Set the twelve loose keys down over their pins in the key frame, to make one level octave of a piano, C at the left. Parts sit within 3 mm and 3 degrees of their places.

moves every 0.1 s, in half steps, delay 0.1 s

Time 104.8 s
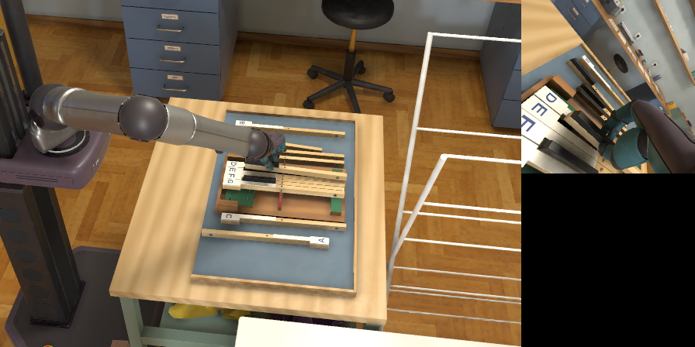C546 R515843585527596505514491599006t514536624i524557625m506557626r490543556l478542551e443741515

R499506499
hold
hold
R503492497501492510500
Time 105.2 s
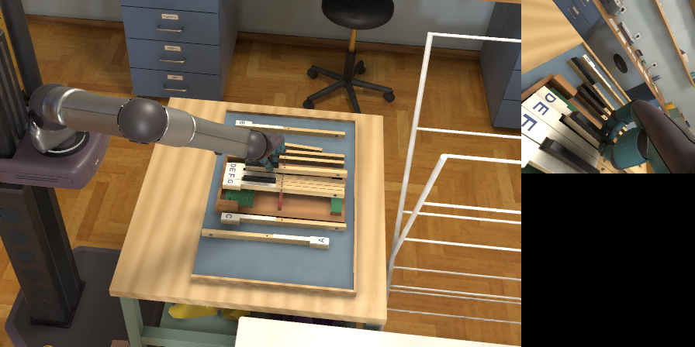C546 R515844585528596505514490599006t514536624i524557625m506556625r490543556l478542551e443742515

R506482497502484517500
R506482497502484514500t501523491i498490496m499487492
hold
R496496498
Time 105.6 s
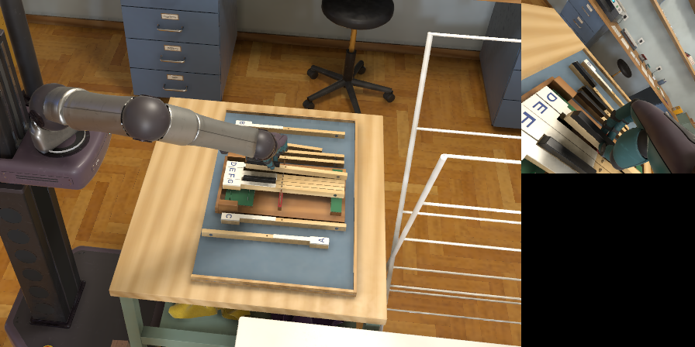C546 R516842585520598508507490599006t514536624i524557625m506556625r490543556l478542551e445742517

R497500500
R497504500500500497500
R497508500
R497508500
